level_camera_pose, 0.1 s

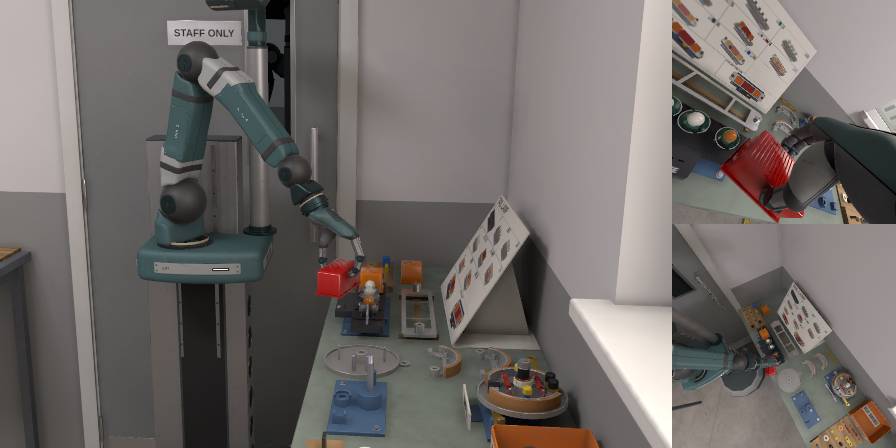R 12 481 1595, -4 99 -10, 91 0 -41, 51, tips 16 12 124, 24 77 126, 6 77 126. Base. Camera 627, 0 23 97, 100 -1 0
R503620649496599490591500459051t500500500i500500500m500500500 B500500500

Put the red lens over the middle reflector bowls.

R503620649496599490591500460036t501521497i499490499m500489497 B500500552
